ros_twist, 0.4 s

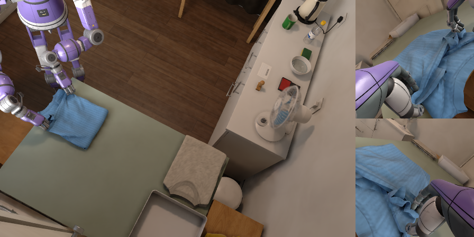R 584 -180 837, 6 7 -100, 66 75 9, 30, tips 15 24 124, 21 69 125, 4 69 125, -12 70 122. L 414 -10 835, 8 3 -100, -93 -35 -9, 30, tips 15 -24 124, 21 -69 125, 4 -69 125, -13 -70 121. Base. Camera 1332 50 2426, -31 29 -91, 37 91 16

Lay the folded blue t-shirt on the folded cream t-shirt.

right_twist: {linear: {x: -0.032, y: -0.028, z: -0.002}, angular: {x: -0.16, y: 0.14, z: -0.02}}
right_gripper: {position: 0.030}
right_thumb: {thumb_x: 0.000, thumb_y: 0.000, thumb_z: 0.000}
right_index: {index_x: 0.000, index_y: 0.000, index_z: 0.000}
right_middle: {middle_x: 0.000, middle_y: 0.000, middle_z: 0.000}
right_ring: {ring_x: 0.000, ring_y: 0.000, ring_z: 0.000}
left_twist: {linear: {x: -0.031, y: -0.031, z: 0.000}, angular: {x: -0.07, y: 0.18, z: 0.13}}
left_gripper: {position: 0.031}
left_thumb: {thumb_x: 0.000, thumb_y: 0.000, thumb_z: 0.000}
left_index: {index_x: 0.000, index_y: 0.000, index_z: 0.000}
left_middle: {middle_x: 0.000, middle_y: 0.000, middle_z: 0.000}
left_ring: {ring_x: 0.000, ring_y: 0.000, ring_z: 0.000}
cmd_vel: {linear: {x: 0.000, y: 0.000}, angular: {z: 0.000}}
